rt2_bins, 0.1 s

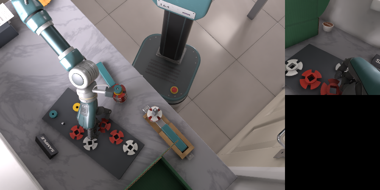R 542 -65 29, 2 44 -90, 100 -6 -1, 29, tips 16 16 108, 16 76 108, 6 44 70, -10 41 62, -21 40 56. Camera 609 119 981, -23 -11 -97, -40 92 -1

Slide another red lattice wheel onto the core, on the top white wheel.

0 125 136 141 135 127 119 217 128 128 128 128 128 128 128 128 128 128 128 127 128 128 127
